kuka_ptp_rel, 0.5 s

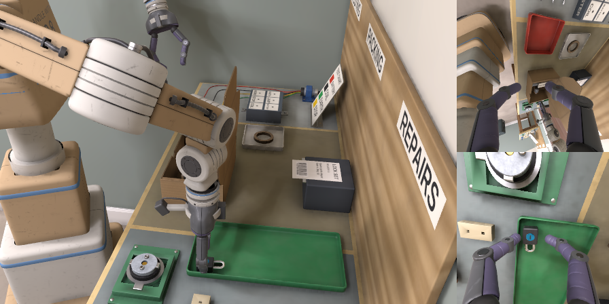R joints 87 52 -123 98 -54 -7 63, 341 -384 834, 0 0 -100, 30 95 0, 41, tips 0 -29 146, 0 29 147. L joints 75 55 -72 117 -68 2 -48, 379 191 1010, 14 -51 -85, 92 -24 30, 40, tips 0 29 146, 0 -28 146. Torso joints 573. Base. Camera 227 -957 1463, 22 80 -55, 96 -26 1

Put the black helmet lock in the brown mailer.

R: PTP_REL {A1 -2.05, A2 -1.28, A3 3.62, A4 -0.15, A5 -2.24, A6 -1.03, A7 1.27}
R: GRIP(41.5)
L: PTP_REL {A1 0.05, A2 0.00, A3 0.02, A4 0.00, A5 -0.04, A6 0.04, A7 0.03}
L: GRIP(40.4)
